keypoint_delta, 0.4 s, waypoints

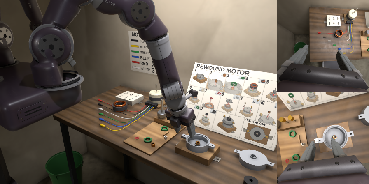R 158 482 768, 27 91 30, 75 0 -66, 53. L -374 278 1150, 39 87 31, 64 -1 -77, 94. Base. Camera 571, -2 37 93, 100 5 0

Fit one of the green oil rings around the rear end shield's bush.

R379524553452506483477507522 L499500500500500501501500501 B500500500
